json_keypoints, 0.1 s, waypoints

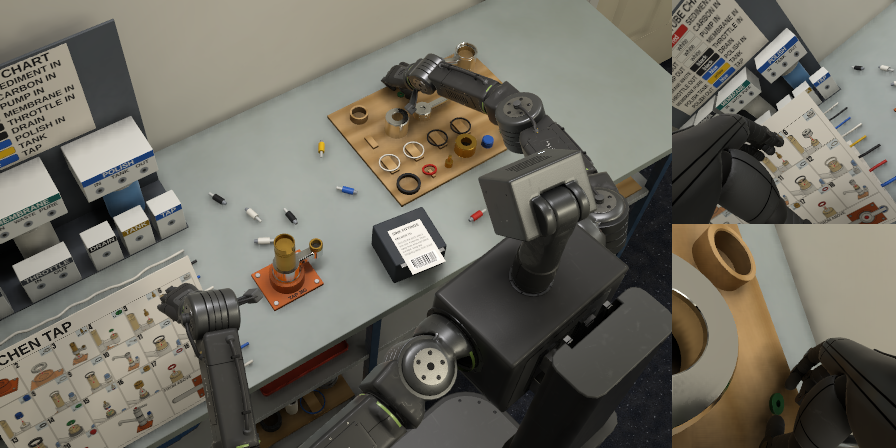R 722 -383 12, 7 -33 -94, 98 21 0, 16, tips 14 19 91, 14 59 91, 5 36 63, -8 34 56, -18 33 51. L 394 410 301, 0 0 -100, -100 0 0, 81, tips 13 10 103, 18 -89 104, 3 -90 105, -11 -90 102, -24 -88 86. Base. Camera -259 667 1597, 42 -36 -83, -65 -76 1
{"right": {"points": [713.4, -343.1, 125.0, 704.0, -386.7, 12.1, 739.3, -378.9, 11.9], "thumb": [13.8, 19.2, 90.7], "index": [14.2, 59.4, 91.1], "middle": [5.1, 36.4, 62.7], "ring": [-8.4, 33.8, 55.9], "little": [-18.2, 32.7, 50.6]}, "left": {"points": [394.7, 409.8, 421.2, 344.2, 409.7, 301.3, 444.8, 409.6, 301.1], "thumb": [12.6, 10.4, 103.3], "index": [17.7, -89.1, 104.2], "middle": [3.3, -89.5, 105.2], "ring": [-10.6, -90.1, 102.1], "little": [-23.6, -87.9, 85.7]}, "base": [0.0, 0.0, 0.000]}

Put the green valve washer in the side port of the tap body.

{"right": {"points": [713.1, -343.4, 120.5, 703.7, -387.0, 7.7, 739.2, -379.2, 7.6], "thumb": [13.8, 19.1, 90.8], "index": [13.9, 59.4, 90.8], "middle": [5.1, 37.1, 62.4], "ring": [-8.4, 34.5, 55.6], "little": [-18.5, 32.7, 50.1]}, "left": {"points": [394.5, 410.2, 421.0, 344.1, 410.1, 301.0, 444.7, 410.0, 300.9]}, "base": [0.0, 0.5, 0.000]}
